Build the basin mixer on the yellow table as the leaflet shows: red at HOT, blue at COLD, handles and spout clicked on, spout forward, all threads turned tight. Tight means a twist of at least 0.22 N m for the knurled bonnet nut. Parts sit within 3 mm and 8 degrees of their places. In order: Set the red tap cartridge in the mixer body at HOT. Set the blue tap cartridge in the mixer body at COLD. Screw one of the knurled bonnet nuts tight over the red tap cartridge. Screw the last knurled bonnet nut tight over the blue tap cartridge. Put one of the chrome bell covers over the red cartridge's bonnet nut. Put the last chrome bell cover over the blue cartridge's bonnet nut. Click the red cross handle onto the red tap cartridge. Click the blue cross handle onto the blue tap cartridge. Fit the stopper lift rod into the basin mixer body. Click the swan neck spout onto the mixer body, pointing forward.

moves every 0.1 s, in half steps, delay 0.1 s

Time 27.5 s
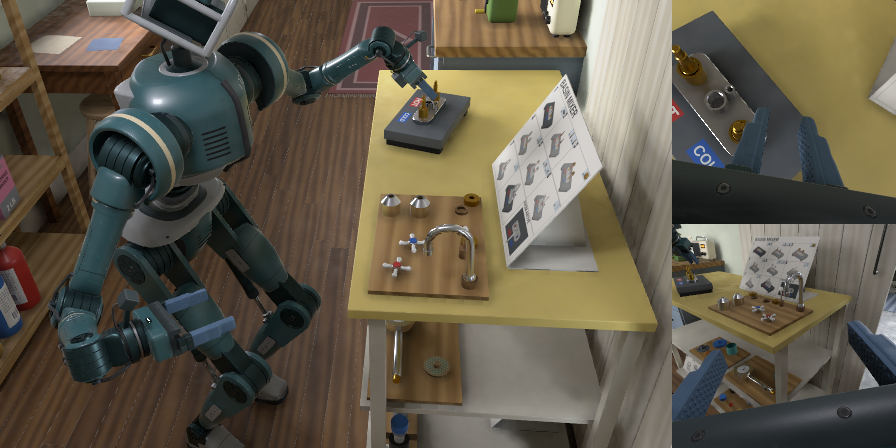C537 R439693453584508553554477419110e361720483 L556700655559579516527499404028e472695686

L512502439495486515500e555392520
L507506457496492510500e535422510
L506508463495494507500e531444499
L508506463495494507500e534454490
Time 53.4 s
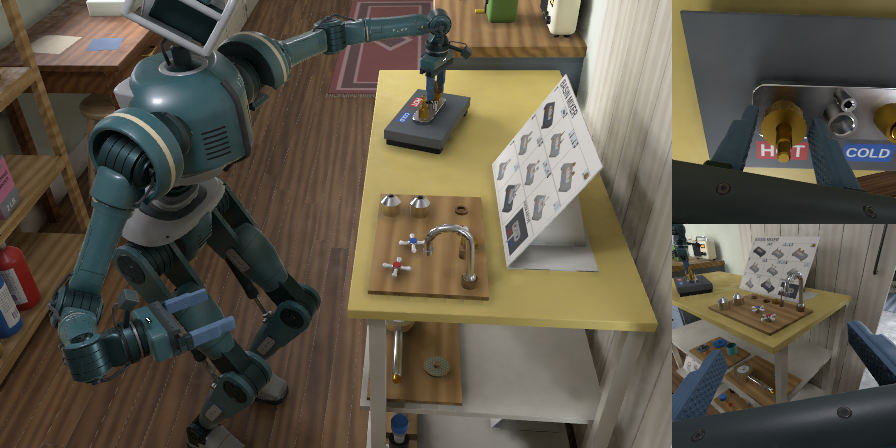C537 R439693453584508554554477419110e361720483 L562718693500600500465500406046e487666686

L500500500500392500500
L500500500500392500500
L500500500500392500500
L500500500500392500500
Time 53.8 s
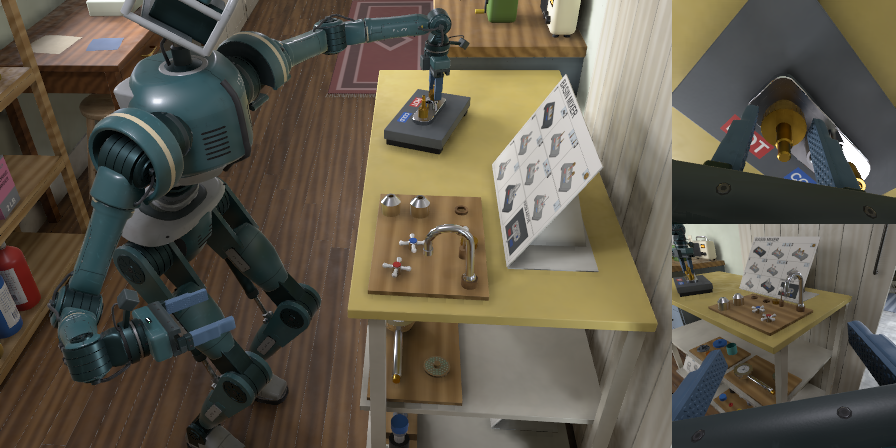C537 R439693453584508554554477419110e361720483 L562718693500600499542500409046e487666686

L500500500502392500500
L500500500502392500500
L500500500500392500500
L500500500500392498500
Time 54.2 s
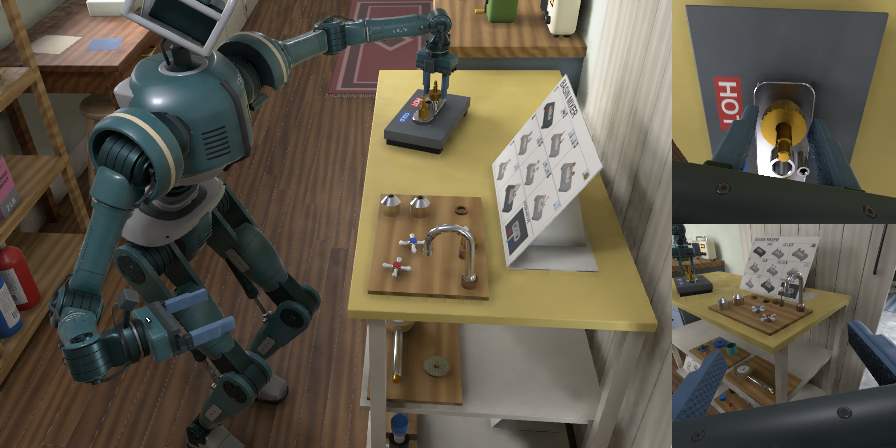C537 R439693453584508554554477419110e361720483 L562718693500600500590500456046e487666686

L500500500500392498500
L500500500500392500500
L500500500500392500500
L500500500500392500500
